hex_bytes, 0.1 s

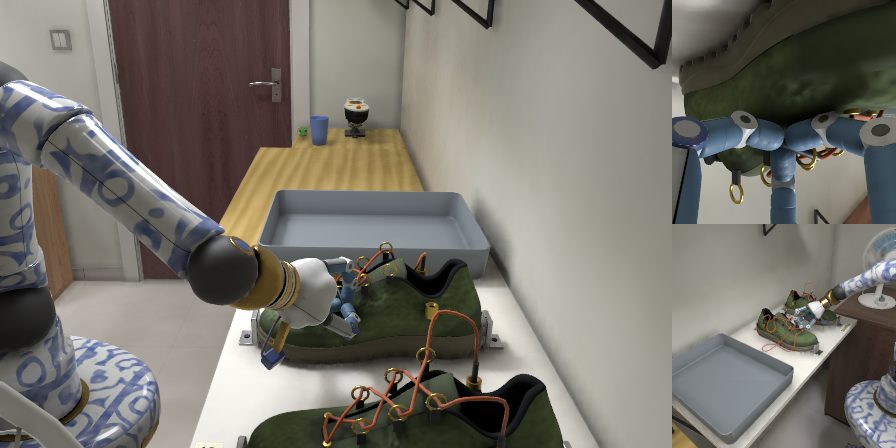R 20 407 713, 55 53 65, -48 -43 76, 4, tips 0 -9 132, 8 5 131, -9 5 132. Base. Camera 1567, 0 37 93, 100 -1 0

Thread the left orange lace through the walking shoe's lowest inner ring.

8017D67ED800800800FFF80080080080480380E800800800800800800
